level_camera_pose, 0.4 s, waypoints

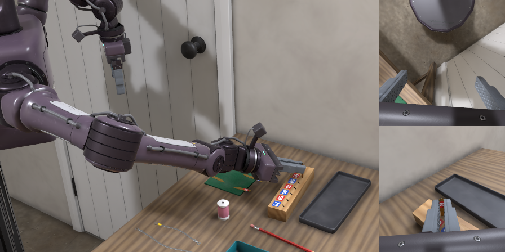R 222 743 1131, 92 35 20, 21 0 -98, 7. L -234 569 1343, 0 100 0, -23 0 97, 110. Camera 808, -3 47 88, 100 7 0
R556686533592535520521500402007 L442642586500600500477500597110

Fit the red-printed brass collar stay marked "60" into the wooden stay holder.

R556688533592535520521500402000
